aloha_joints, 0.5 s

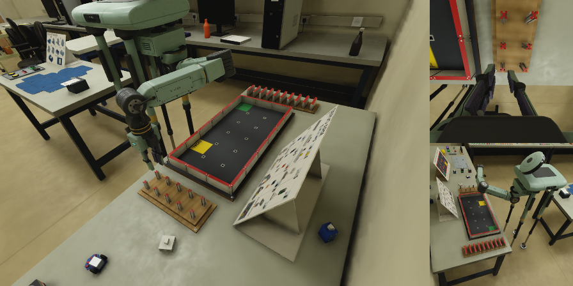R joints 9 106 89 98 74 89 73, 488 -442 869, 0 1 -100, 0 -100 -1, 25. Torso joints 595. Base. Camera 1001 -729 1382, -48 60 -64, 82 57 -7
[0.159, 1.858, 1.559, 1.713, 1.284, 1.551, 1.272, 0.21, 0.595, 0.000, 0.000, 0.000]

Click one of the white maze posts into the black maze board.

[0.166, 1.847, 1.570, 1.713, 1.302, 1.533, 1.267, 0.21, 0.595, 0.000, 0.000, 0.000]
